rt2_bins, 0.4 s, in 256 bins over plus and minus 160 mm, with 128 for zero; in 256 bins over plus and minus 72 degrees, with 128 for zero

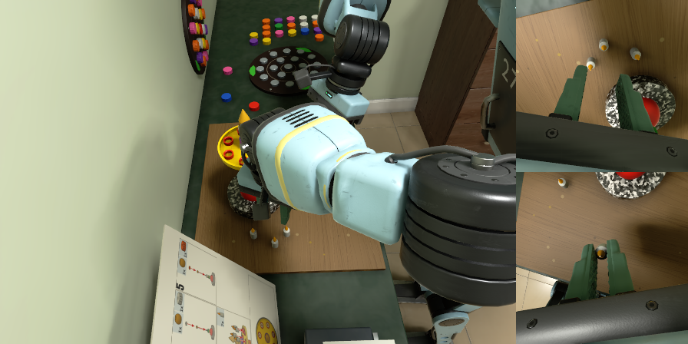R 432 -37 1003, 29 18 -94, 51 -86 0, 12. L 526 98 945, 1 0 -100, 92 -40 1, 32. Base. Camera 498 485 1535, 8 -64 -77, -100 -3 -8

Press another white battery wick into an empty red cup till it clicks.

0 191 110 158 128 128 127 255 131 132 98 129 128 141 182 128 128 128
